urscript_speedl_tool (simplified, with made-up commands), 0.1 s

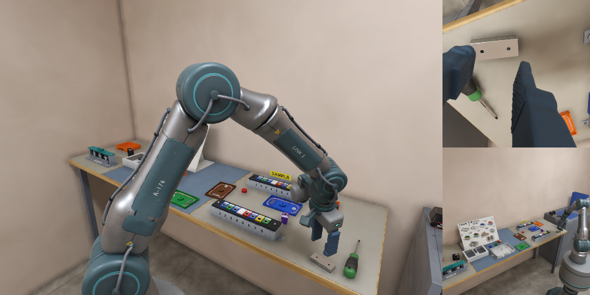R 295 504 621, 12 96 24, -33 -19 93, 44. Base. Camera 597, 0 32 95, 100 0 0

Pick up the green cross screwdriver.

speedl(in_tool([-0.127, -0.126, 0.044, 0.00, -0.20, -1.46]), a=5)
rq_move(131)
set_base([0.000, 0.000, 0.00])
